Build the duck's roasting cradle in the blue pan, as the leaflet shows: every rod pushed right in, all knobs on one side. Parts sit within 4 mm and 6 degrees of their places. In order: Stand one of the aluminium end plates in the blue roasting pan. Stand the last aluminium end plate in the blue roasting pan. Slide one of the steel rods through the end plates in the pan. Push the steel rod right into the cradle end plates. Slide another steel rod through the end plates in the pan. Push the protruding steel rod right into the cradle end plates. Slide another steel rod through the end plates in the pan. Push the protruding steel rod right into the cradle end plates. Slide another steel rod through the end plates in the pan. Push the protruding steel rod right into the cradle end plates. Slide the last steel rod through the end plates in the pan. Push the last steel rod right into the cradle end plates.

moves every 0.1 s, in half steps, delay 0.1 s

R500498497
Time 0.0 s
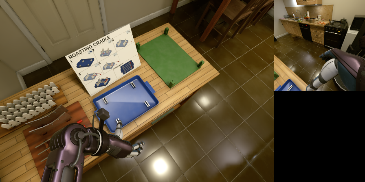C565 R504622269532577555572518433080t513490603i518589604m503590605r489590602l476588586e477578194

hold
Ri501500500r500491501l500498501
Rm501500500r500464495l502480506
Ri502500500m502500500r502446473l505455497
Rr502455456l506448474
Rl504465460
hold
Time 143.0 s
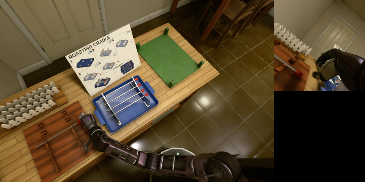C565 R440706299459581542453442567022t513522605i520557605m505557605r492534556l482533550e532697245

R470522477494500497500
R484510488
hold
R501498499
hold
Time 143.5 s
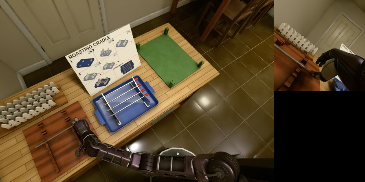C565 R432711294461583539452445569022t513522605i520557605m505557605r492534556l482533550e527692245

hold
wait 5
R496510504
R489522509
R482532513
R481534515
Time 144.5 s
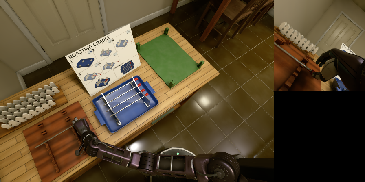C565 R431713295461583539452445569022t513522605i520557605m505557605r492534556l482533550e526691246

R485530513
R489522509
R494512503
hold
R503498500499500501500
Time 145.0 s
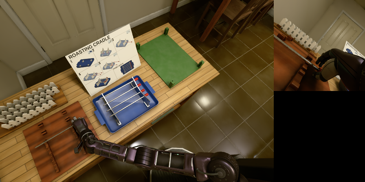C565 R427720298461583539452445569022t513522605i520557605m505557605r492534556l482533550e522685252

hold
hold
R503498497
Rt500505500i500496500m500495500
hold
Rt500505500i500496500m500495500
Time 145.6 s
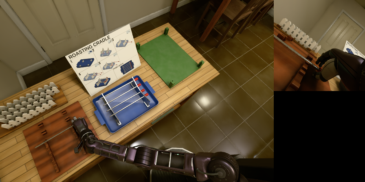C565 R427720298461583539452446569018t513524605i520555605m505555605r492534556l482533550e522685252

Rt500505500i500495500m500495500
Rt500505500m500495500
Ri500495500m500495500
Rt499505500i500495500m500499500
Rt499500499i500495500m500500499
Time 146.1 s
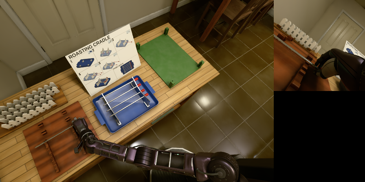C565 R427720298461583539452446569007t513529605i520548605m505549606r492534556l482533550e522685252

Ri500495500
Rt500509498i499497499m500494498
Rt502523491i497492496m499488495r500500498l500500498
Rt504535483i496486493m499483492
R503488500t505536479i496484491m499482489r500500497
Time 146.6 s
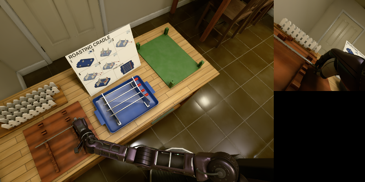C565 R427720298461583539452446569000t513536603i519544605m505545604r492534555l482533549e522685252

R503470500t503520489i497489494m500492495l501500498
R510448504501500501500t502515492i496490495m500495497r500500498
R523428511503500503500t503516491i497489495m500494497r500500498l501500498
R543420524506500505500t503520488i499485493m499492496r500500498l500500498
R565422539507500507500t504523486i499483492m500491495r500500498l500500498
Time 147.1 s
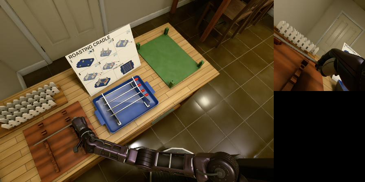C565 R430710299460583539453445569000t513542601i517546605m505541602r492534551l483533547e525690248

R581430551510502510500t503524484i499482491m499490494r500500498l500500498
R588432558512502511500t503525484r500500498
R594440558512502511500r499500498l500501498
R598448556509502508500m500490494
R605464552506502505500i497484492r500501498
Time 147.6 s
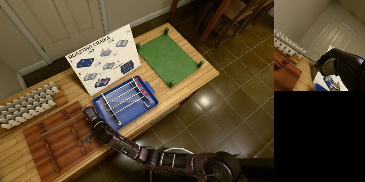C565 R449694312454576546458436564000t513542601i519544605m504540602r492534549l482534544e538702252

R610478549r500501499l500501499
R615490545r500501499
R615496545499502501500r500501499
R613498543
R616500543497502500500e586524543
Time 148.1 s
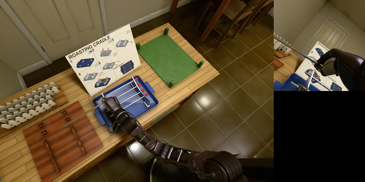C565 R475690323453575547459434563000t513542601i520543604m505540602r492536547l482535543e556711260

R616498543e590520544
R616498543499502499500e593514541
R616498543
R614498542499502499500i496484492
R617498542
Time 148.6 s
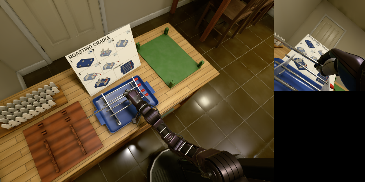C565 R503690334454575547459435564000t513542601i520543604m505540602r492536547l482535543e579714269

R614498542497500500500
R614500542497500500500
R613498543497502500500i497483491
R613500543496502499500
R610500546496504499500
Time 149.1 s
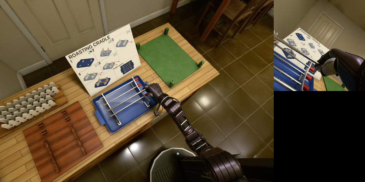C565 R531690344454577545460437566000t513542601i519544605m505540602r492536547l482535543e604710273

R609502548493504499500
R608502552490504499500
R608502552490504499500
R608502552490506499500
R606502550490506499500i496483491
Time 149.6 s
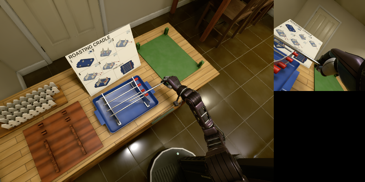C565 R557691357456580541461442571000t513542601i519544605m505540602r492536547l482535543e625699276

R608502552490506499500t505524485
R606506550490504499500e548452507
R603514548491504497500i495483491e524474506
R579532536493504499500e494506500
R542554517t505524484e477526492
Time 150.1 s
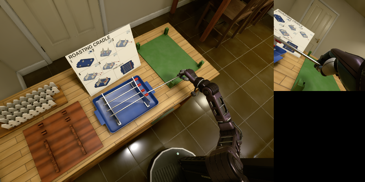C565 R583694369459584536463448577000t513542601i520543604m505540602r492536547l482535543e634691277

R510560501e477530487
R497546494i495483490e484522488
R496528493
hold
hold
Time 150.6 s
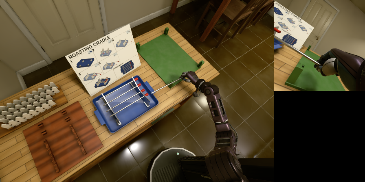C565 R586705370459584536463449578000t513542601i520542604m505540602r492536547l482535543e631696275

Rm499490493
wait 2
Rm499490494
Ri495483490
R497498497
R496498496
Ri495482490
hold
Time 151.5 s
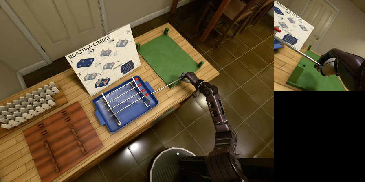C565 R585705370459584536463449578000t513542601i520542604m505539602r492536547l482535543e630696275

hold
R494500492501496499500
R488502489501492496500
R484504485501490496500
R483504484501490496500
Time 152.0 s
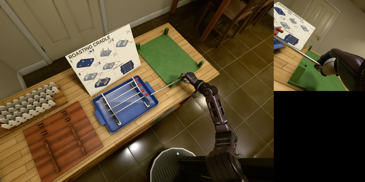C565 R584705369460585535460450577000t513542601i520542604m505539602r492536547l482535543e631696274

R485502486503494497500
R490500490503496497500
hold
hold
hold
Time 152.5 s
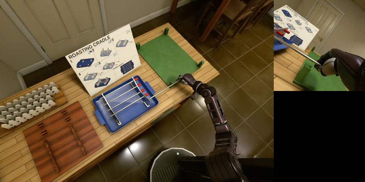C565 R581706367460585534456449574000t513542601i520542604m505539602r492536547l482535543e631696274

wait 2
R496498496t506524484
R491498495499498501500
R488498492
R487498490
R483498486
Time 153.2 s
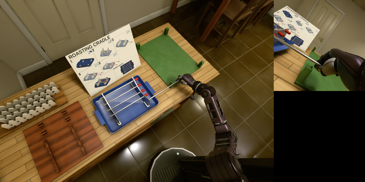C565 R580706366459585534455450574000t513542601i520542604m505539602r492536547l482535543e631696274

R480498484
R484498488
hold
hold
hold
R480500484
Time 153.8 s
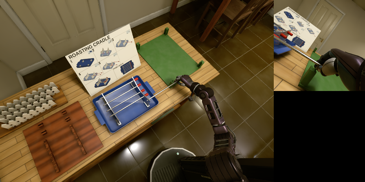C565 R577706364459585533455450574000t513542601i520542604m505539602r492536547l482535543e630698273

R457502467
R429504450499502501500
R415506439e444548469
R406506434499500504500
R402504432
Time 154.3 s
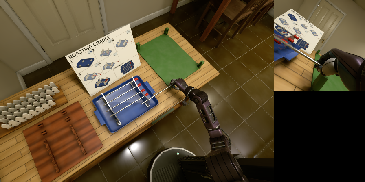C565 R564707355459585534456450575000t513542601i520542604m505539602r492536547l482535543e620706267

R402502432
R406502434497500503500
R420500444
R439500457
R461498471
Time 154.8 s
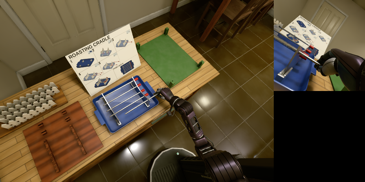C565 R542708340458584533457450575000t513542601i520542604m505539602r492536547l482535543e605714260

R478500482
hold
R496498496
hold
hold
hold
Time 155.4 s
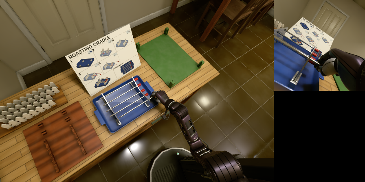C565 R538708338457585532457450575000t513542601i520542604m505539602r492536547l482535543e602715259

R498498496
R494498495
R490498490
R488498489
R485498486
R483498486
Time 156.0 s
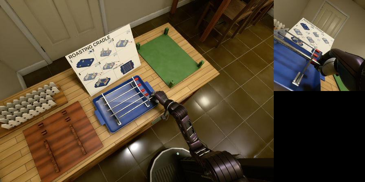C565 R536708336457584532457450575000t513542601i520542604m505539602r492536547l482535543e600716258

R486498489
hold
hold
hold
Rt503513493i497491496m500495497
R500500497t500501500i500499500m500499500
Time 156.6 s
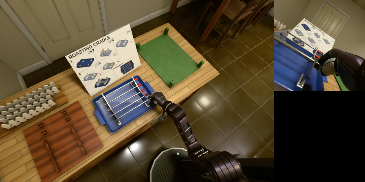C565 R534708335457585532457450575000t513542601i520543604m505539602r492536547l482535543e599716257

Rt500498500i500502500m500502500
Rt499496500i501502499m500504500
Rt499488501i500508499m500512501r500500501l500500501
Rt499484502i500509500m500515502r500497503l501498502
Rt498485503i500508500m500513503r500498505l500498504
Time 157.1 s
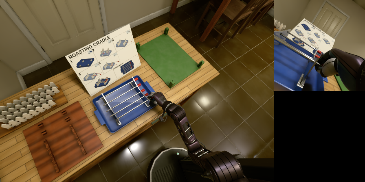C565 R534708335457584532457450575000t514535602i520550605m505546602r492536547l482535543e599716257

Rt499491502r500499503l500499503
Rt500495501i500502500r500500502l500500502
Rm500501501r500500502l500501503
R507496504
R519494515t500499500l500500502
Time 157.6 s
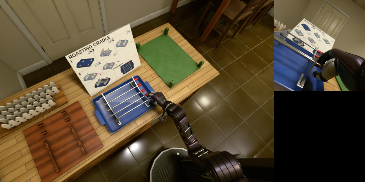C565 R534708335457584532457450575020t513523604i520556605m505556605r492534552l482533547e599716257

R535488527500498500500r500500502
R546484538500494503500
R542478537499490504500r500500502l500500501e548476542
R523474528499488507500
R496476507499488507500
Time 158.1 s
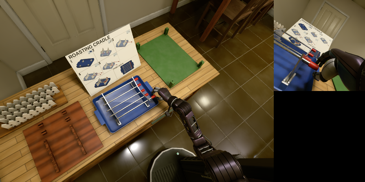C565 R543705342454584530455449573021t513522604i520556605m505556605r492534555l482533549e608712266

R476484488499490504500l501499501
R465492476500492503500
R464498474
R474500481
R484500488
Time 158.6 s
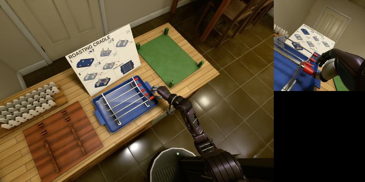C565 R537702340450582526452448571021t513522604i520556605m505556605r492534555l482533550e606712267

hold
hold
hold
R511486505501502499500
R524472512501504496500
